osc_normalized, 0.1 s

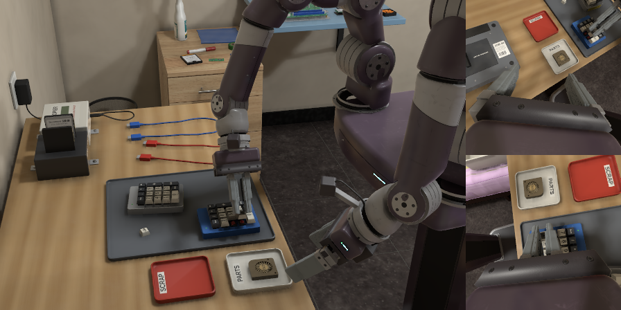R 399 -41 65, 7 60 -80, 99 -10 1, 14. L 367 219 137, 49 -47 -73, -72 -70 -3, 94. Base. Camera 716 924 791, -25 -82 -51, -95 30 0

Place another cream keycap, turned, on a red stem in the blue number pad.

[-0.002, 0.005, -0.011, -0.001, 0.002, -0.013, 0.78, 0.000, 0.000, 0.000, 0.000, 0.000, 0.000, -1.00, 0.000, 0.000, 0.000]
